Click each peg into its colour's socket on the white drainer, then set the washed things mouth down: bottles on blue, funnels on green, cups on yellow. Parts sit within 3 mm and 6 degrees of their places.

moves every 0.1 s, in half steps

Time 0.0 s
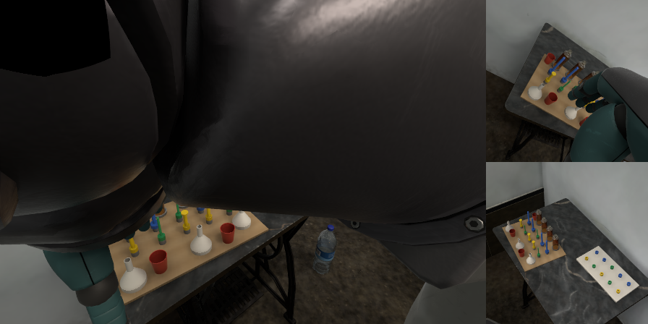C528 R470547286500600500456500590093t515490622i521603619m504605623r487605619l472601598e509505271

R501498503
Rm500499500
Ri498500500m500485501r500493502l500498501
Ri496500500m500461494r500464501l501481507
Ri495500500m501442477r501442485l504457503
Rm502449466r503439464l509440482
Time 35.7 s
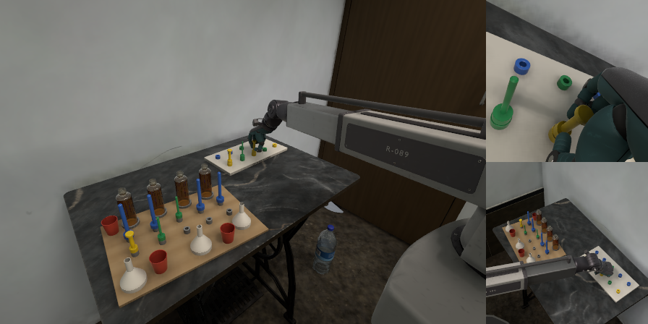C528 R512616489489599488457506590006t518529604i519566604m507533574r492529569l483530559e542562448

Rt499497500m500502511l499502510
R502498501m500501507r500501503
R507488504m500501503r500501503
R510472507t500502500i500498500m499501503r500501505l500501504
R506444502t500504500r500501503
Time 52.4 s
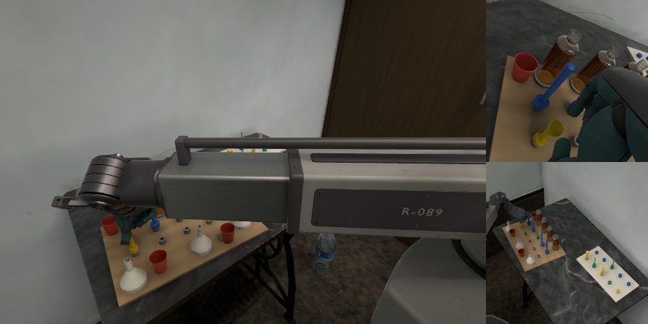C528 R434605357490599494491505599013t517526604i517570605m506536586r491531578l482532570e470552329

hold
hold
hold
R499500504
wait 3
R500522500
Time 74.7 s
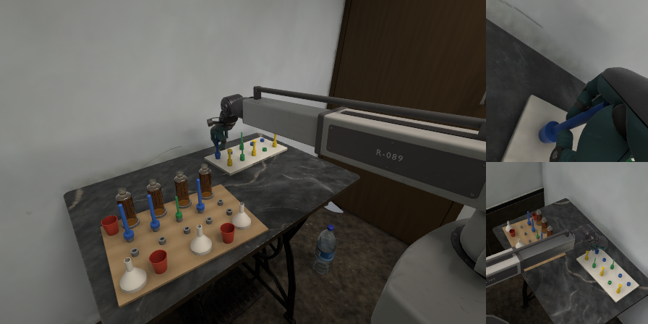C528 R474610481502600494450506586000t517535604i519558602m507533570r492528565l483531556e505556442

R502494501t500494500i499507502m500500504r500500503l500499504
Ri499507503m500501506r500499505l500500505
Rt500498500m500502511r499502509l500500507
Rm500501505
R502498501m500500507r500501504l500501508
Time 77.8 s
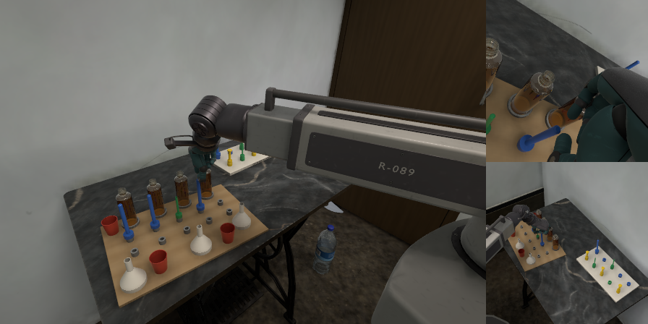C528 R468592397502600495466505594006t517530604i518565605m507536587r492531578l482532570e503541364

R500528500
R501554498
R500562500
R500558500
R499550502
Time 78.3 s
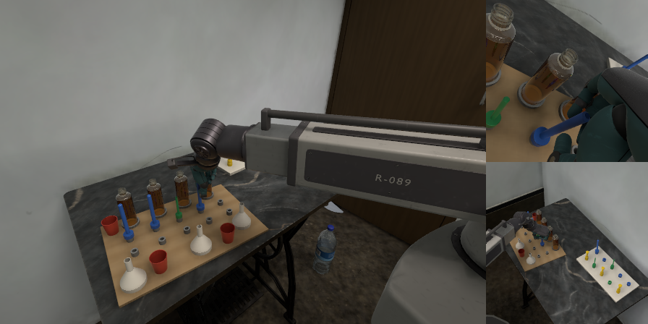C528 R468606397502600495466505594006t517530604i518565605m507536587r492531578l482532570e503551363

R501540503
R501530503
R499522502
R497514501
hold
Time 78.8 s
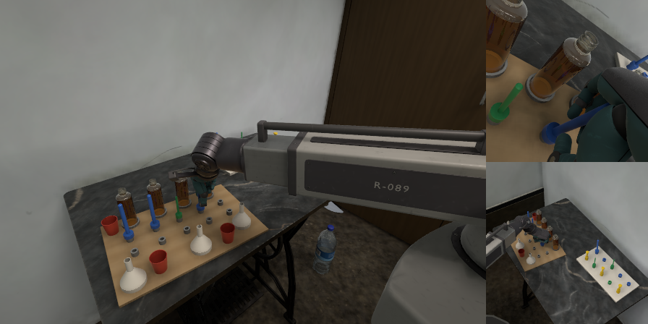C528 R467613397502600495466505594006t517530604i518565605m507536587r492531578l482532570e502558363

hold
Rt500502500i500499500
Rt500505500i500496500
hold
Ri500495499
Rt500502500i501495499
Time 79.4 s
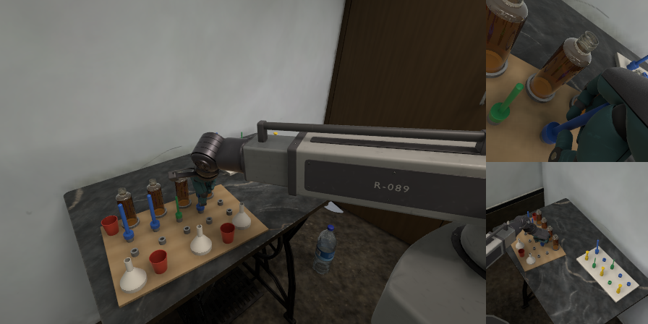C528 R467613397502600495466505594000t517535604i518561605m507536587r492531578l482532570e502558363

Ri501495499
Rt500502500i501495499
Rt500499499i500499499
Rt500502498i500498498m500499497r500499497l501499498
Rt501504497i501497497m500498496r500499496l501499496
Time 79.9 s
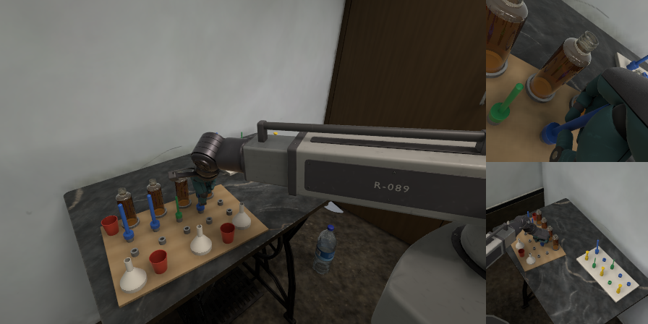C528 R467613397502600495466505594000t517535604i519557604m507536586r492531578l482532570e502558363

Rt501504498i501497498m500498496r500499496l502499496
Rt501504498i501495498m500498496r500499496l502499496
Rm500498496r500499496l501499496
Rm500499496r500499496l501499496
Rm500499496r500499496l501499496
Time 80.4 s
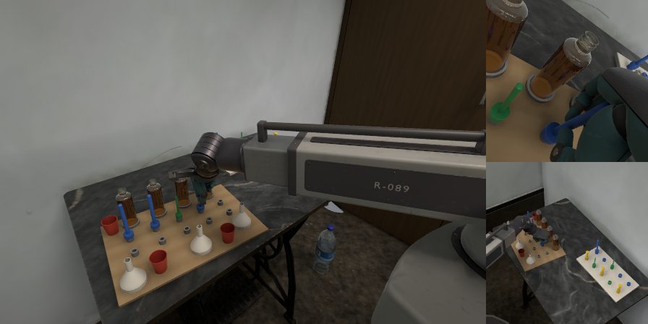C528 R467613397502600495466505594000t518537603i519557604m507533580r492529572l484530563e502558363

R502496501t500503498m500499496r500499496l501500497
R502476501m500499496r500499496l500500498
R501452506m500499496r500499496l500501498
R505428518500498500500
R508412532m500500497r500500496l500501498
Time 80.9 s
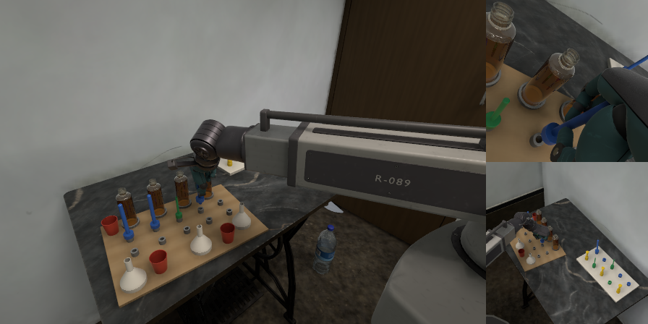C528 R468603398502600495465505594000t518537604i519557604m507532574r492528567l483531558e503550364

R510406547500496500500
R511408560500496500500
R513416571500496500500m500501498r500501498
R515430579500494500500
R518462593500492500500
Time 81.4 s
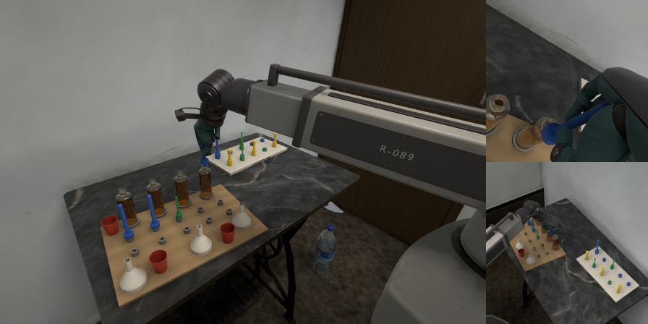C528 R471580414502600495461505592000t518537603i519557604m507533571r492529565l483531556e505531379

R519494606500492500500
R521516610500492500500
R521524610502492501500
R522526608502492501500
R522526608502492501500
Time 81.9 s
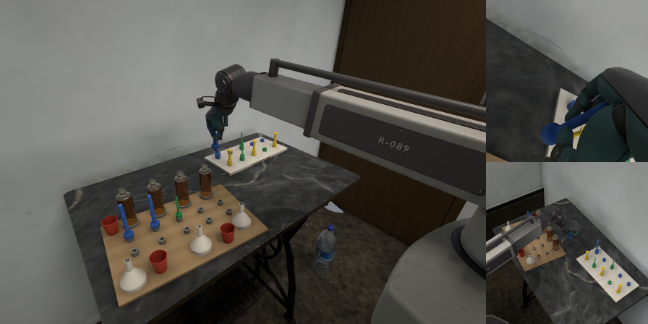C528 R476582443502600495454506589000t518537603i519557604m507533570r492529564l483531556e509533405

R521528610500492500500
R521526607500492500500
R521528607502492501500
R522534605502492501500
R520540604502492501500
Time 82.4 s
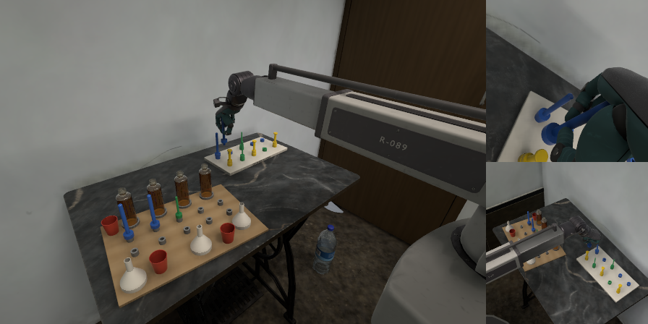C528 R482590472503600495447506585000t518537603i519557604m507533570r492529564l483531556e513539432

R521544600502492501500
R518546586502494501500
R514546566500496500500
R509548542
R504542519502498501500
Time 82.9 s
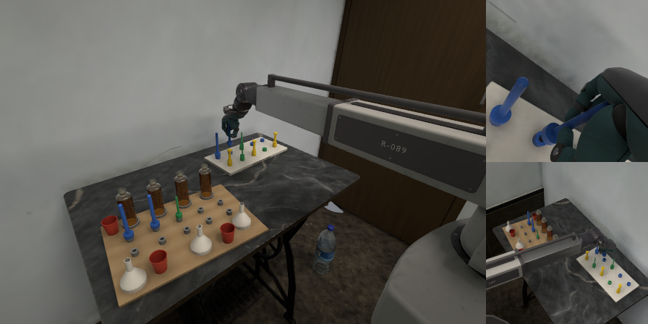C528 R486603492503600495443506582000t518537603i519557604m507533570r492529564l483531556e516550452

R501526506
hold
hold
R502498501
hold
R502498501501500503500
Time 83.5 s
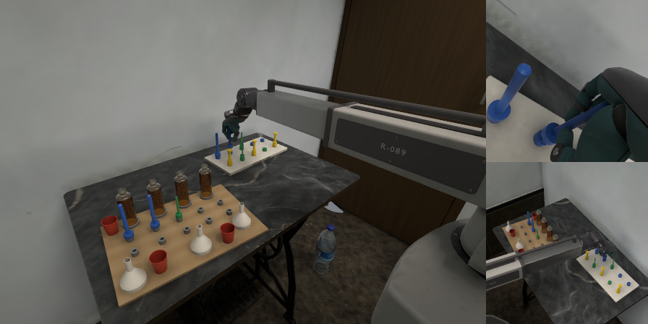C528 R486606493502600496443505582000t518537603i519557604m507533570r492529564l483531556e517553453

R502500501502500504500
R502502501502500504500
R502506501
R502508501
R502510501
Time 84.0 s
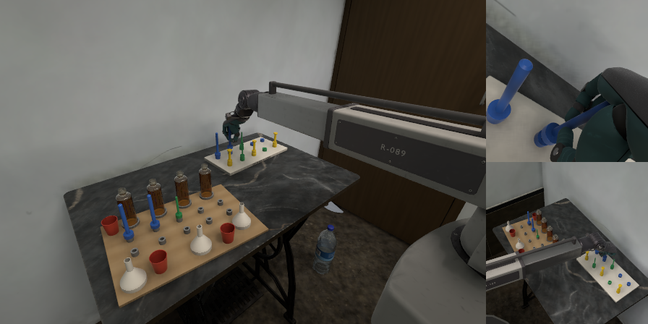C528 R486608493500600497442502582000t518537603i519557604m507533570r492529564l483531556e518555452

R502512501497500498500
R500512500493500496500
hold
hold
R502504501
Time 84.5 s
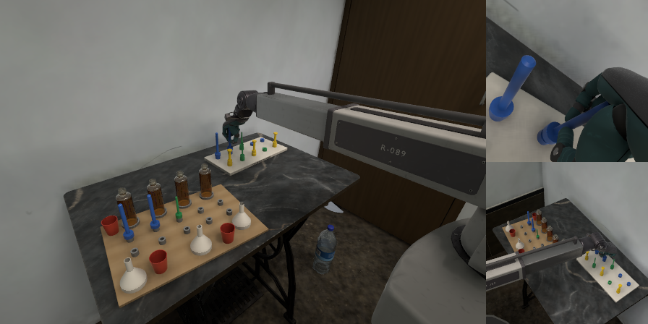C528 R486609493502600494443506582000t518537603i519557603m507533570r492529564l483531556e517555453

hold
Ri501494496m500500499r499500498
R502510501t499504499i501493496
R502516501
R502520501t500504498
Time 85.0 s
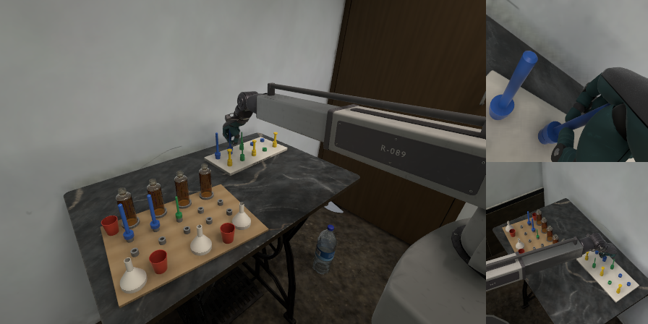C528 R486610493502600494443506582000t517537603i519557603m507533570r492529564l483531556e517556454

R500520500
R500524500
R500526500
R501526503
R501516503i501496499r500500499
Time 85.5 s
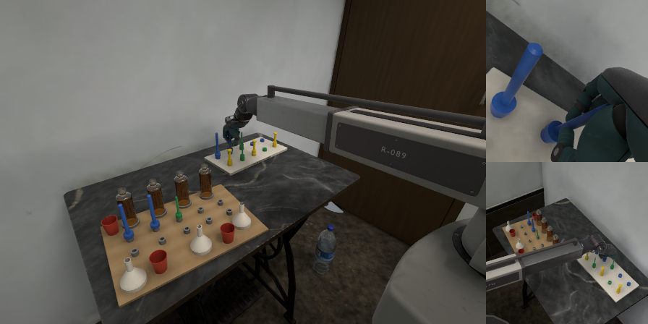C528 R486612493502600494443506582000t518537603i519556602m507533570r492529564l483531556e517558454

R500508500t500501500i500499500
R500498500t500499500i500501500r499500500
R500492500r499500500
R502490501t500499500r500500499
R502490501t500499499i500501500r500500499
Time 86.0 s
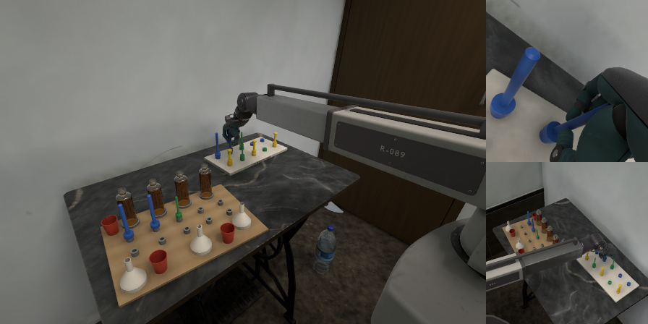C528 R486611493502600494443506582000t518536603i519559602m507533570r492529564l483531556e517557453

R502490501t500497499i500502500
Rt499493500i498506501m500500504r500500503l500499504
Rt500494501i499506502m500501505r500501507l500500505
Rt500497501i499504502m500501506r500501505l500501510
Rm500502510r500500503l500500507
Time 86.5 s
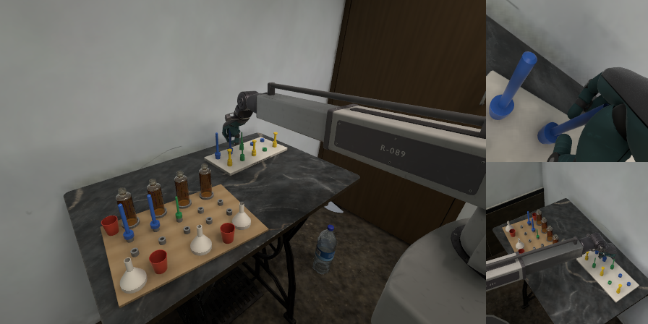C528 R486610493502600494443506582005t517529604i518565604m507533576r492529571l482531563e517556453

R502498501m500502507r500501503l500500506
R503488502m499503505r500501503l500500504
R505474503m499501503r500501503
R503444502m500501503r499501503l500501502
R501418498t500501500i500499500m500501505r499501503l500502503
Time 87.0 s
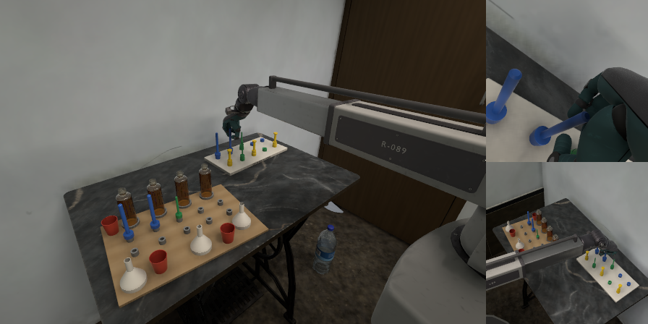C528 R487601493502600494443506582006t518530604i518565605m506536584r491531576l482531568e518550454

R495408485t500502500i500498500m500500503
R488418463500502500500t500501500i500499500m500500502
R481452435m500500501
R474486411498502499500
R469500401500502500500
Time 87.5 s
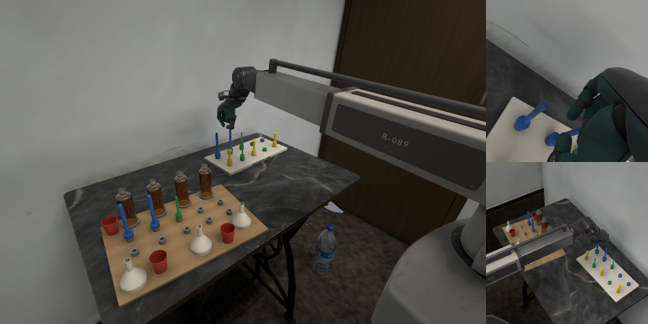C528 R482587477502600494444506583004t518531604i518564605m506536587r491531578l482532570e514536441

R469502401500502500500
R470504399500502500500
R469504398500502500500
R468504400498502499500
R469504401498502499500
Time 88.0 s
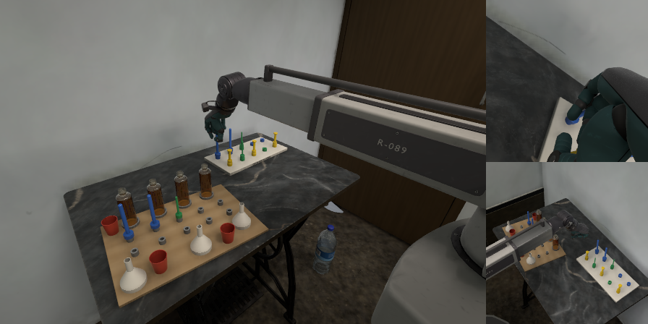C528 R473588449502600495446506584004t518531604i518564605m506536587r491531578l482532570e508537414

R471502402500502500500
R470502399500502500500
R469502401500502500500
R469504401498504499500
R469504401
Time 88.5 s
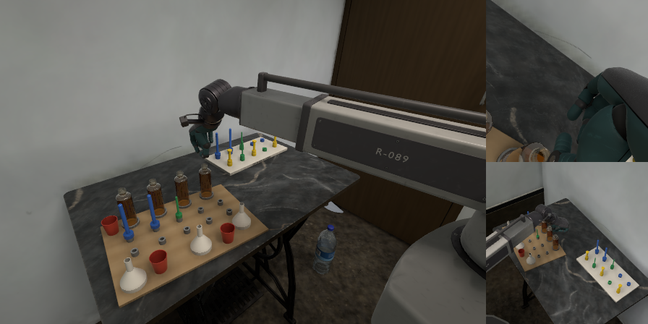C528 R464589421503600495448505585004t518531604i518564605m506536587r491531578l482532570e502538389

R469504401500502500500
R469506401
R469510401499502502500
R471524409
R476540424498502499500
